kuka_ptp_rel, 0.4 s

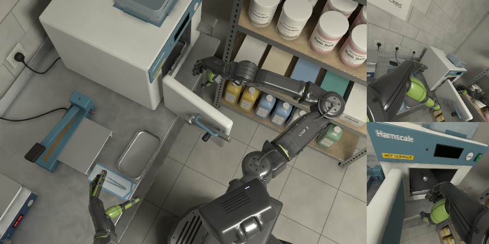R joints 78 115 -65 125 -93 53 -124, 365 -461 220, 30 32 -90, 84 -54 9, 38, tips 15 20 124, 21 73 125, 4 73 125, -12 74 122, -28 76 110. L joints 76 33 -16 124 84 -84 96, 366 51 456, -9 -92 -38, -99 12 -6, 96, tips 15 12 123, 21 -106 124, 4 -106 125, -13 -107 122, -28 -104 102. Torso joints 400. Camera 116 164 1553, 16 -31 -94, -89 -46 1

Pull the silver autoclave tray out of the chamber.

R: PTP_REL {A1 -2.94, A2 -8.09, A3 -2.86, A4 -9.33, A5 -11.28, A6 0.67, A7 9.25}
R: GRIP(38.4)
L: PTP_REL {A1 0.05, A2 0.04, A3 0.07, A4 -0.04, A5 0.09, A6 -0.04, A7 -0.01}
